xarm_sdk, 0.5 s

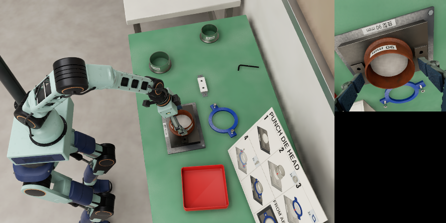R 554 50 71, 34 3 -94, -9 100 0, 115. Base. Camera 561 -768 1446, -4 53 -85, 100 -5 -8
arm.set_servo_cartesian([554.5, 50.4, 70.8, 180.0, 19.7, -175.1])
arm.set_gripper_position(708)
base.move(0.0, 0.0, 0.0)

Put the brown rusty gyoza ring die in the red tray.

arm.set_servo_cartesian([554.6, 50.7, 57.7, 180.0, 19.8, -175.1])
